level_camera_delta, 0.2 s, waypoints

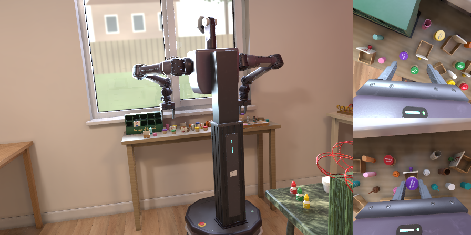R 530 386 2166, -5 97 25, 99 0 16, 34. L -96 359 2031, -3 100 6, 91 0 42, 81. Base. Camera 481, -1 17 98, 100 7 0

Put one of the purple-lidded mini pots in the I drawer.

R499501507500500500495 L525519550507488503467 B500500500
